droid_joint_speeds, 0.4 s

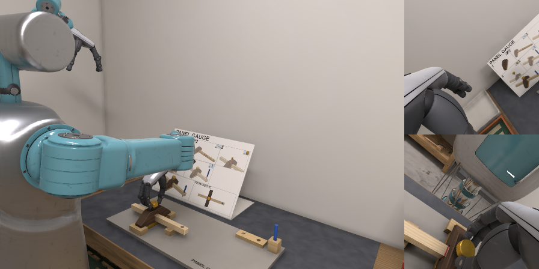R joints 87 -2 -95 46 118 -101 -122, 449 -15 95, 0 0 -100, -99 16 0, 24, tips 15 27 124, 24 67 125, 6 66 126. L joints 136 55 -71 96 95 -111 42, 407 303 534, 0 0 -100, -100 0 0, 96, tips 15 12 123, 21 -106 124, 4 -106 125. Torso joints 345. Base. Camera -184 -694 553, 77 59 -23, 61 -79 4

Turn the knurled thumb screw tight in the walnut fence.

[-0.04, 0.37, 0.11, 0.49, 0.09, 0.49, 0.81, 0.92, 0.000, 0.013, -0.003, -0.001, -0.011, -0.004, 0.000, -0.008, -0.003, 0.00, -0.01, 0.00, 0.00, 0.00, 0.00, 0.00, 0.00, 0.000, 0.000, 0.000, 0.000, 0.000, 0.000, 0.000, 0.000, 0.000, 0.000, 0.000, 0.000, 0.000]
